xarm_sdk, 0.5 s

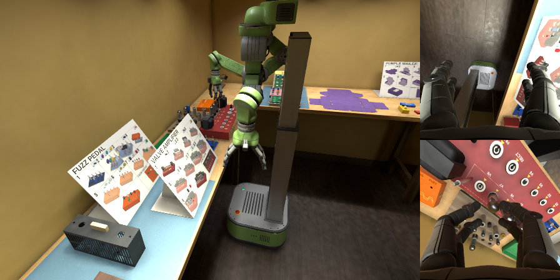R 369 -145 194, 2 0 -100, -66 75 -1, 32, tips 18 -24 147, 18 24 147, -18 24 147, -18 -24 146. L 44 574 203, 0 0 -100, 99 12 0, 126, tips 18 74 147, 18 -74 147, -18 -74 147, -18 74 147. Base. Camera -54 1258 722, 28 -81 -51, -95 -30 -4
right.set_servo_cartesian([368.5, -145.3, 194.1, -179.3, 1.1, -138.9])
right.set_gripper_position(216)
right.move_thumb(18.4, -23.9, 146.8)
right.move_index(18.4, 24.1, 146.8)
right.move_middle(-18.4, 24.1, 146.6)
right.move_ring(-18.4, -23.8, 146.4)
left.set_servo_cartesian([43.5, 574.1, 203.4, 179.8, 0.0, 96.7])
left.set_gripper_position(850)
left.move_thumb(18.4, 74.0, 146.6)
left.move_index(18.4, -74.1, 146.5)
left.move_middle(-18.4, -74.1, 146.5)
left.move_ring(-18.4, 74.1, 146.5)
base.move(0.0, 0.0, 0.0)

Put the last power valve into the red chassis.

right.set_servo_cartesian([493.3, -101.7, 180.0, -178.5, 3.5, -156.4])
right.set_gripper_position(215)
right.move_thumb(18.4, -24.5, 146.9)
right.move_index(18.4, 24.0, 146.9)
right.move_middle(-18.4, 23.6, 146.7)
right.move_ring(-18.4, -23.7, 146.5)
left.set_servo_cartesian([45.2, 574.3, 203.2, 179.8, -0.1, 96.7])
base.move(-0.1, 0.1, 0.0)
